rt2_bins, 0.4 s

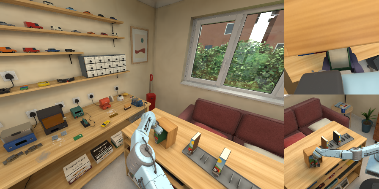R 683 341 141, 42 -28 -86, -55 -83 0, 30. Base. Camera 26 218 760, 85 33 -41, 37 -93 0

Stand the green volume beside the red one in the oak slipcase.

0 128 128 127 129 128 127 104 128 128 128
